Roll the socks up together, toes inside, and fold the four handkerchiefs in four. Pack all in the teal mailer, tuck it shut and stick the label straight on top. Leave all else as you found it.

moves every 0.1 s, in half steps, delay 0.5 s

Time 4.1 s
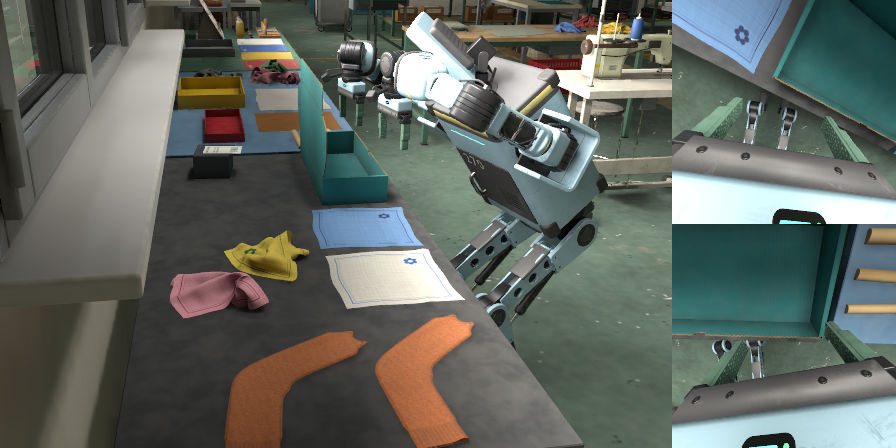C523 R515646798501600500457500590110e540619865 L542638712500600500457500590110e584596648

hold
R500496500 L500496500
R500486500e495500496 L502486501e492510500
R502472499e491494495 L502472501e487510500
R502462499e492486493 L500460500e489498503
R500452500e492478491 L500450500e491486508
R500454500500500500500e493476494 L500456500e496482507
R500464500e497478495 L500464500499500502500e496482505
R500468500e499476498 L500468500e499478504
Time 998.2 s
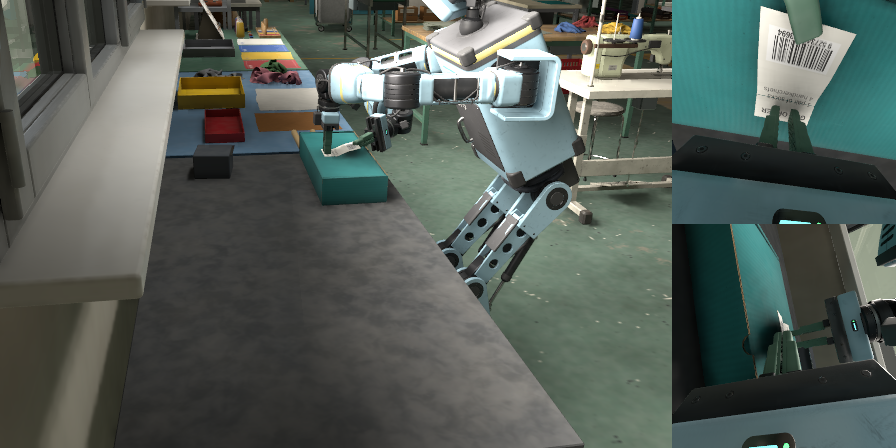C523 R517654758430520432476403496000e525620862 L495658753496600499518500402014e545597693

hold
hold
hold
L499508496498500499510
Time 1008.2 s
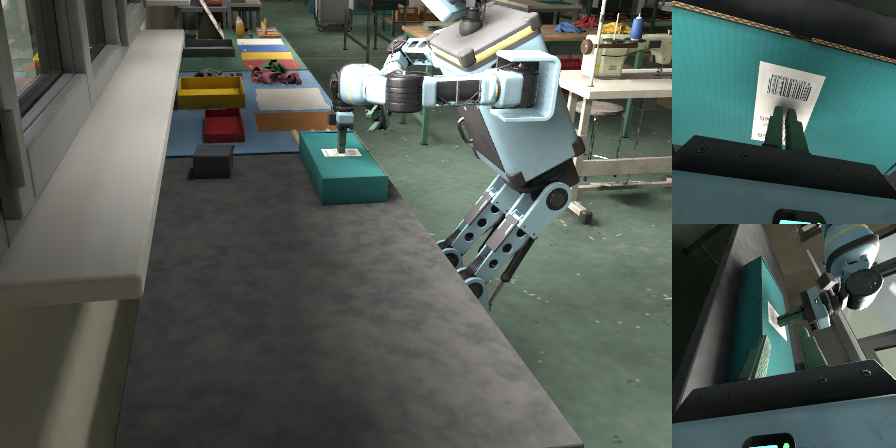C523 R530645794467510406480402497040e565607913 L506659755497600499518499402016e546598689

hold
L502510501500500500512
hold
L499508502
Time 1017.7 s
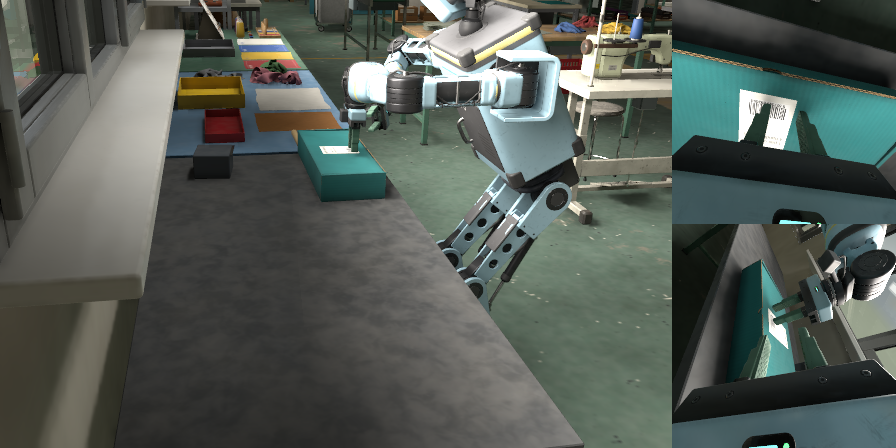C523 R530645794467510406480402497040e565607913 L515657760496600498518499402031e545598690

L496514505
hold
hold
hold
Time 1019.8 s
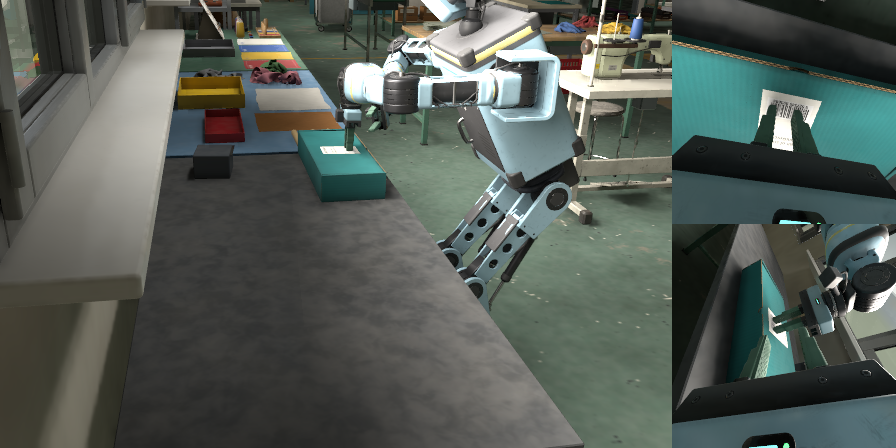C523 R530645795467510406480402497040e565607913 L512659764496600499518500402022e544600694

L503510482
L502510486
hold
hold
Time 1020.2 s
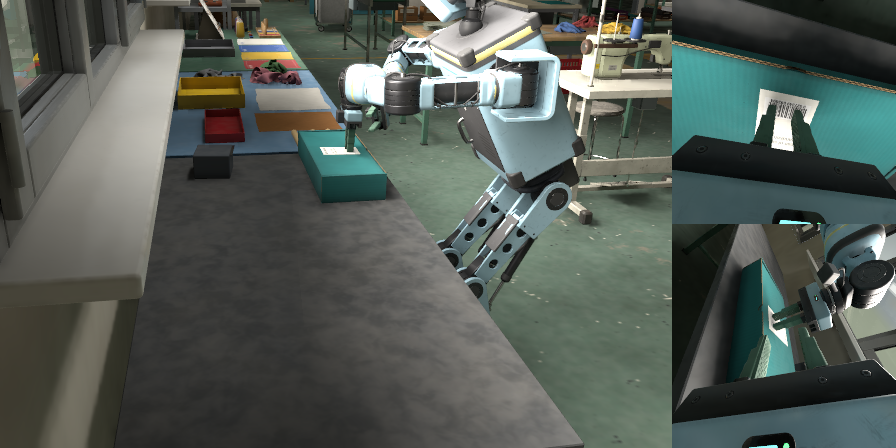C523 R530645794467510406480402497040e565607913 L513659761496600499518500402023e545600691

hold
hold
R499498502501500498505 L499496496498500499506
R498494506501500498510 L499484496498500499513
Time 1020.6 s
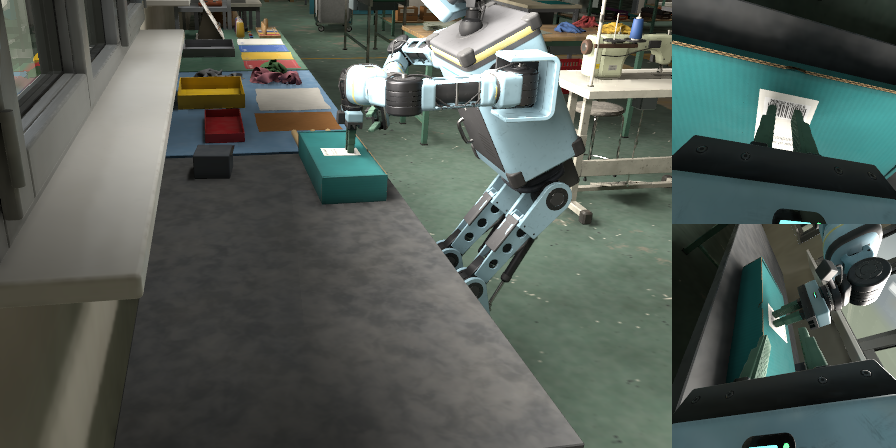C523 R530645795467510406480402497040e565607913 L513659760496600499518500402022e546600689

R498490506 L500470500
R497490510500498500507 L502466499500500500508
R496486520 L503464488499500502500
R495484532501496498508 L505462476498500506509
R496482536 L508460471498500508500
R495482538501496498507 L509460469498500506509
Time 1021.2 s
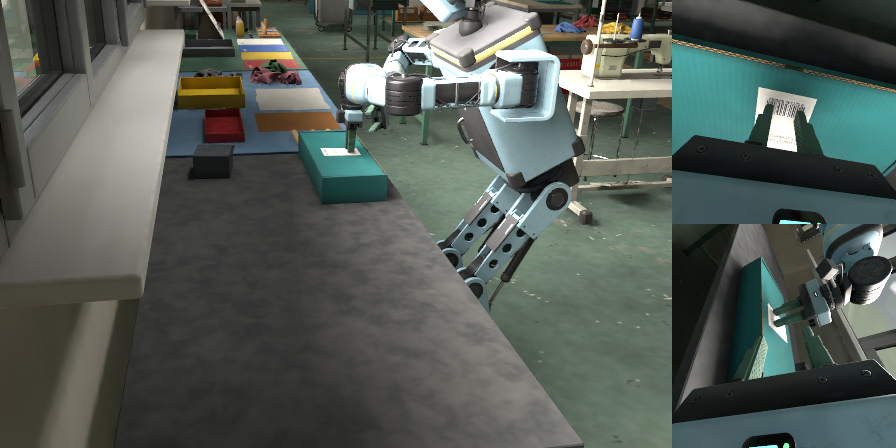C523 R530644795467510406479402497050e566607914 L513656759497600499518499402035e546598689

R495482538499494496500 L509460469498500506500
R496482536499494496507 L508462471498500506509e514472473
R497488526 L506472479499500504500
R497492516501498498500 L504482487499500502500
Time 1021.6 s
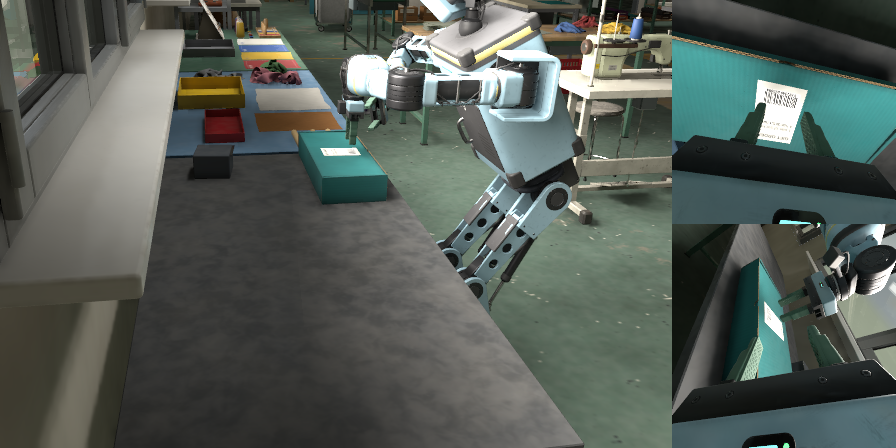C523 R529642799469510406479402497065e571604916 L514649757495600498518499402052e547595687

R499494512 L503486490499500502500
R499494512499498498500 L503488490499500502500
R499494512e510492503 L503488490499500502500
R499494512500498500504e506490500 L503486490499500502506
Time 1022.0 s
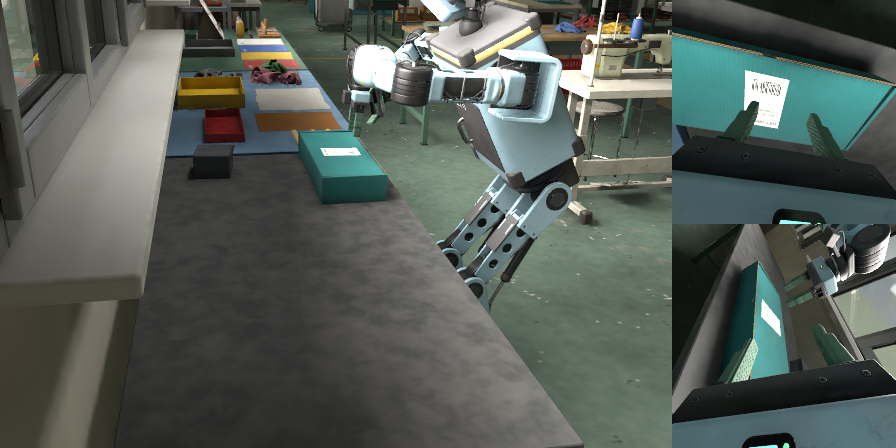C523 R528638807472510404477403496079e580602920 L516641750489599497518499402070e550590680

R497492516500498500500e507480504 L508486479499500502500
R497486524499498498500e510470503 L514484467499500504500e507496483
R498478529498496499505e512462501 L514474458500500506506e524486459
R496482534499496498500e514462502 L520480452501500504500e533486451
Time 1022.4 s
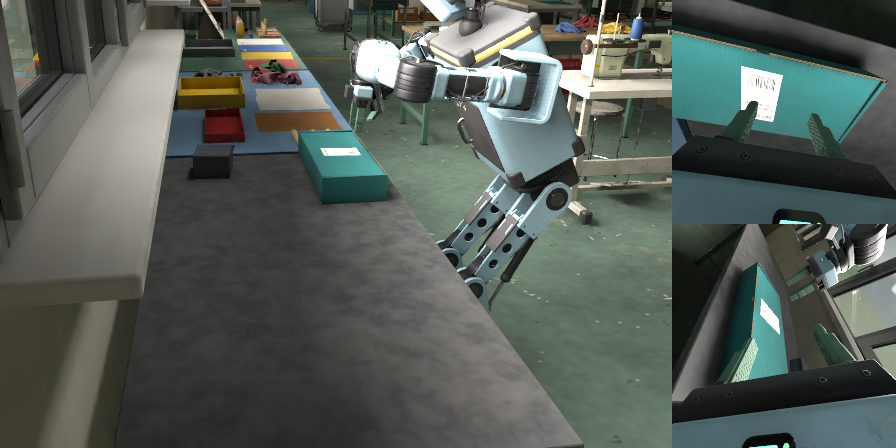C523 R528636811474511404476403496079e584601921 L517637747487599497518499402070e552587677

R495478538499496498504e515460500 L519476449499500504506
R496482534501496498500e513470500 L519474449498500506500
R497484532499496498504e513474500 L521474448498500506506
R497484532499496498500e511472499 L521472448499500504500
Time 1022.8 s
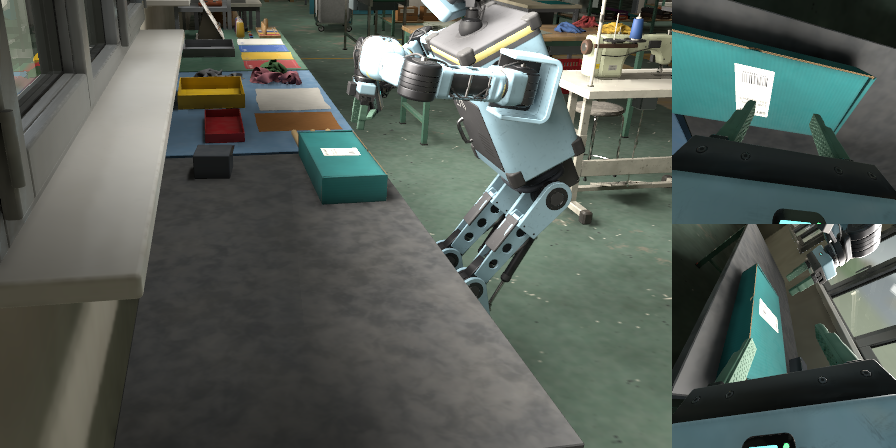C523 R527634814475511404475403496088e586597921 L519633742485599496518499402082e555585671

R497486532499496498504e509474498 L521476448499500504506
R495484530e509470498 L520476447498500506500
R497486526500498500500e504476495 L517478457
R498494514500498500500 L509488478
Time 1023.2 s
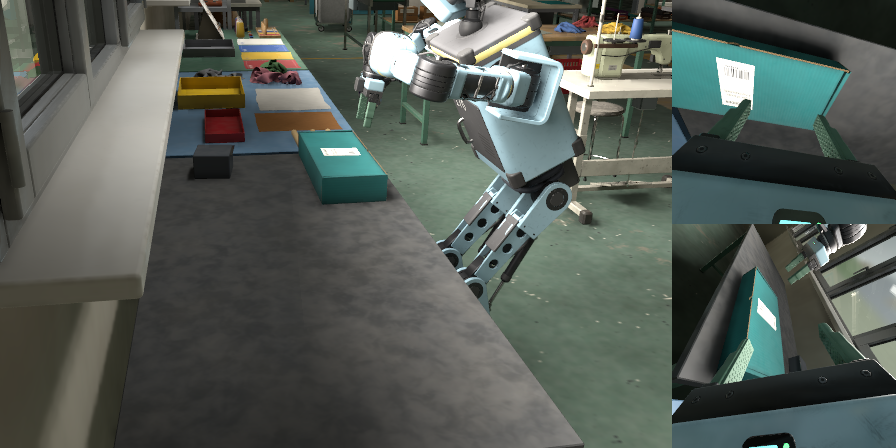C523 R527630822478511403474404495096e589590921 L523628731480598496518499402094e563583661

hold
L500500500500500500500
R500500500
hold
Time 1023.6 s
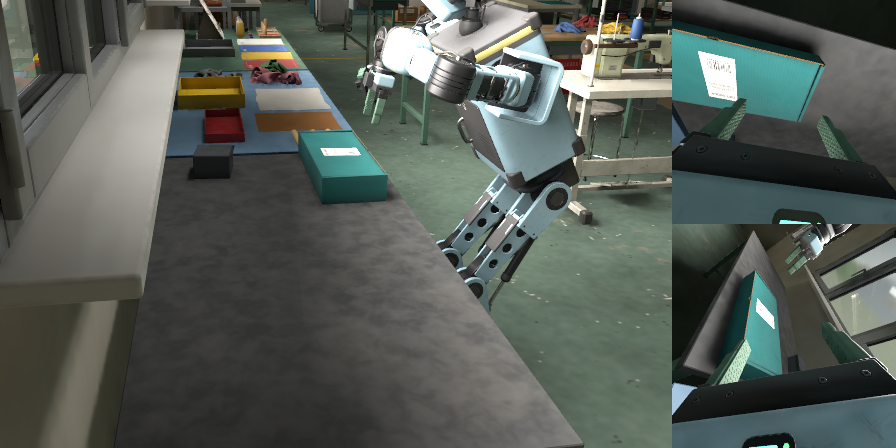C523 R526627828480511402473404495100e591585921 L527623721477597495518499402100e571582654

hold
hold
hold
hold
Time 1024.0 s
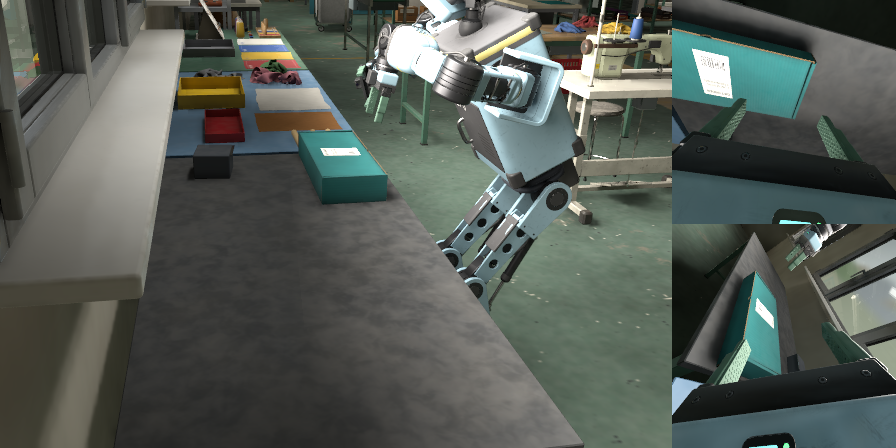C523 R526627830481511402473404495100e591583921 L528621718476597495518499402100e573582652

hold
hold
hold
hold
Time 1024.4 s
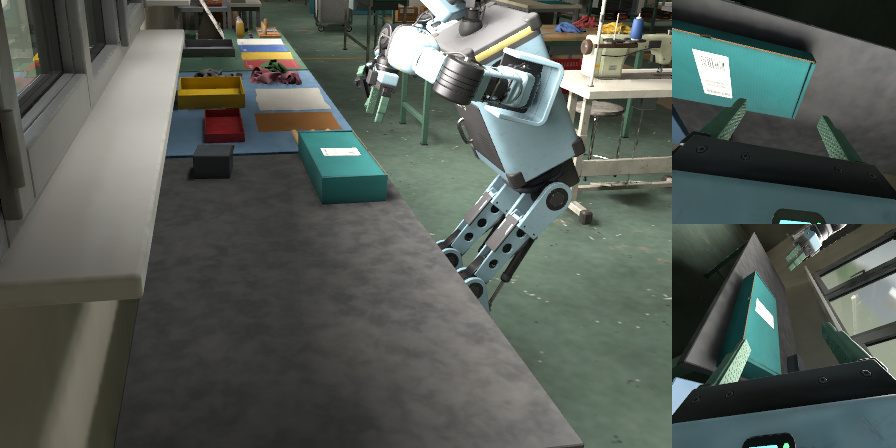C523 R526626829481511402473404495100e591583921 L528621718476597495518499402100e573582652

hold
hold
hold
hold
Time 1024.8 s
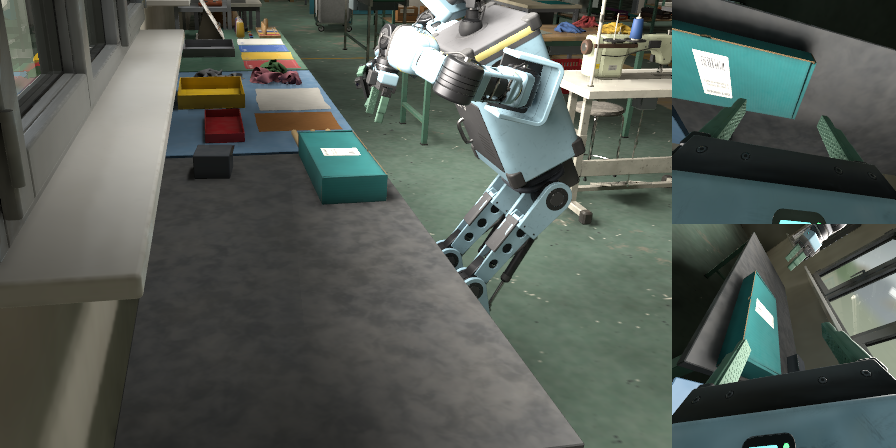C523 R526626829481511402473404495100e591583921 L528621718477597495518499402100e573582652

hold
hold
hold
hold
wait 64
done
